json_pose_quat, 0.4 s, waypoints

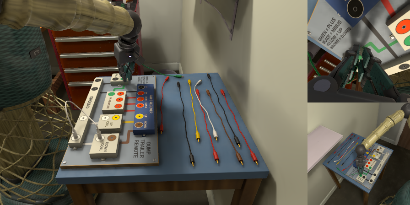R 536 64 67, -23 24 -94, -72 -69 0, 10. Camera 850 -690 493, -21 79 -58, 97 23 -3
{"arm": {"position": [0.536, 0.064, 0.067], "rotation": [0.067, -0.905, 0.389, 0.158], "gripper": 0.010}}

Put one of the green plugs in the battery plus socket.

{"arm": {"position": [0.536, 0.064, 0.056], "rotation": [0.066, -0.906, 0.389, 0.157], "gripper": 0.000}}
